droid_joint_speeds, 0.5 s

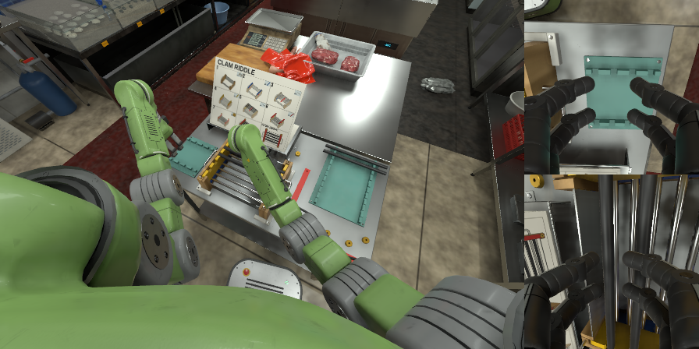R joints -44 18 26 67 120 123 10, 524 128 129, 35 -8 -93, -91 22 -36, 21, tips 19 -19 146, 18 18 146, -18 18 147, -18 -18 146. L joints 36 5 67 37 126 140 -13, 477 483 167, 0 -1 -100, 24 97 -1, 34, tips 18 25 147, 18 -25 147, -18 -24 146, -18 25 147. Torso joints 762. Base. Head 13 60. Camera 98 19 784, 49 11 -87, 23 -97 0

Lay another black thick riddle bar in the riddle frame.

[0.47, -0.28, 0.21, 0.26, 0.05, 0.06, -0.51, 0.83, 0.000, 0.000, 0.000, 0.000, 0.000, 0.000, 0.000, 0.000, 0.000, 0.000, 0.000, 0.000, 0.00, 0.00, 0.00, 0.00, 0.00, 0.00, 0.00, 0.73, 0.000, 0.000, 0.000, 0.000, 0.000, 0.000, 0.000, 0.000, 0.000, 0.000, 0.000, 0.000, 0.000, 0.000, 0.000, 0.000, 0.00, 0.00]
